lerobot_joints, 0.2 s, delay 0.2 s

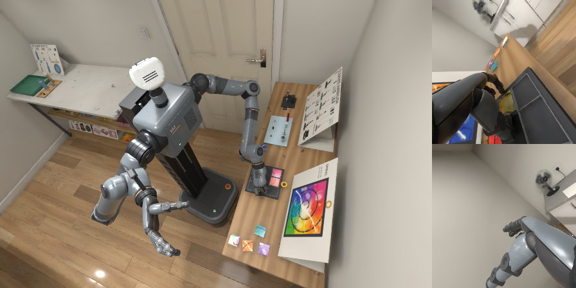R joints -15 64 62 137 -131 70 -54, 461 -399 564, 96 28 -3, 28 -96 -7, 96, tips 17 -13 122, 29 106 123, 6 107 125, -18 107 121. L joints 49 49 -86 106 18 -30 23, 525 5 16, 35 4 -94, -31 95 -7, 31, tips 17 -14 108, 27 -78 110, 6 -44 71, -13 -40 64. Torso joints 729. Base. Camera 709 -417 1120, -42 42 -81, 85 49 -19
{"right_j1.pos": -14.8, "right_j2.pos": 63.7, "right_j3.pos": 62.1, "right_j4.pos": 136.8, "right_j5.pos": -131.5, "right_j6.pos": 70.1, "right_j7.pos": -54.0, "right_grip.pos": 100, "right_thumb_x.pos": 16.8, "right_thumb_y.pos": -12.7, "right_thumb_z.pos": 121.9, "right_index_x.pos": 29.1, "right_index_y.pos": 106.0, "right_index_z.pos": 123.5, "right_middle_x.pos": 5.6, "right_middle_y.pos": 107.0, "right_middle_z.pos": 124.6, "right_ring_x.pos": -18.0, "right_ring_y.pos": 106.8, "right_ring_z.pos": 121.1, "left_j1.pos": 48.8, "left_j2.pos": 48.5, "left_j3.pos": -85.6, "left_j4.pos": 106.2, "left_j5.pos": 18.3, "left_j6.pos": -29.9, "left_j7.pos": 23.3, "left_grip.pos": 32, "left_thumb_x.pos": 17.1, "left_thumb_y.pos": -14.2, "left_thumb_z.pos": 108.4, "left_index_x.pos": 26.8, "left_index_y.pos": -78.1, "left_index_z.pos": 109.6, "left_middle_x.pos": 5.6, "left_middle_y.pos": -44.4, "left_middle_z.pos": 71.4, "left_ring_x.pos": -13.1, "left_ring_y.pos": -40.1, "left_ring_z.pos": 64.1, "t1.pos": 729.2, "forward.pos": 0.0, "left.pos": 0.0, "turn_left.pos": 0.0}

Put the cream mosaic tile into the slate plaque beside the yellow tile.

{"right_j1.pos": -14.8, "right_j2.pos": 63.6, "right_j3.pos": 62.1, "right_j4.pos": 136.8, "right_j5.pos": -131.5, "right_j6.pos": 70.0, "right_j7.pos": -54.0, "right_grip.pos": 100, "right_thumb_x.pos": 16.8, "right_thumb_y.pos": -12.7, "right_thumb_z.pos": 121.9, "right_index_x.pos": 29.1, "right_index_y.pos": 105.9, "right_index_z.pos": 123.5, "right_middle_x.pos": 5.6, "right_middle_y.pos": 107.0, "right_middle_z.pos": 124.6, "right_ring_x.pos": -18.0, "right_ring_y.pos": 106.8, "right_ring_z.pos": 121.1, "left_j1.pos": 50.2, "left_j2.pos": 49.2, "left_j3.pos": -85.5, "left_j4.pos": 108.1, "left_j5.pos": 19.8, "left_j6.pos": -31.3, "left_j7.pos": 23.3, "left_grip.pos": 36, "left_thumb_x.pos": 17.1, "left_thumb_y.pos": -10.7, "left_thumb_z.pos": 112.8, "left_index_x.pos": 26.8, "left_index_y.pos": -81.6, "left_index_z.pos": 114.6, "left_middle_x.pos": 5.6, "left_middle_y.pos": -44.1, "left_middle_z.pos": 74.1, "left_ring_x.pos": -13.2, "left_ring_y.pos": -40.2, "left_ring_z.pos": 66.0, "t1.pos": 729.3, "forward.pos": 0.0, "left.pos": 0.0, "turn_left.pos": 0.0}
